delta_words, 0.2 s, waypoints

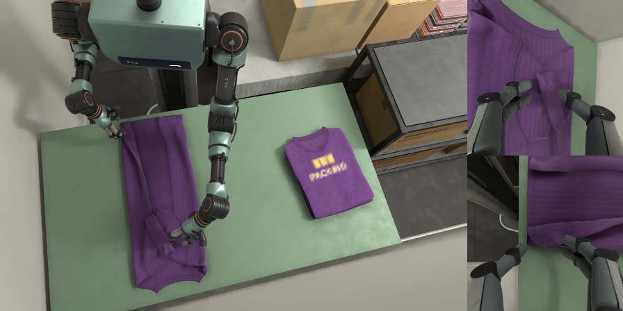R -362 1305 568, 32 95 5, 28 -4 -96, 56, tips 0 -37 146, 12 36 147, -12 35 147. L -101 1295 120, -56 73 -39, -76 -64 -12, 42, tips 0 30 145, 12 -29 147, -12 -29 147. Base. Camera 1364, 7 94 33, 100 -8 0

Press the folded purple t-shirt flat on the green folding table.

R left 10 up 4 near 4 tipleft 1 open 1t500500500i500501500m500500500 L right 2 up 6 away 3 tipnear 3 cw 3 tipright 4t500500500i500500500m500500500 B500500500
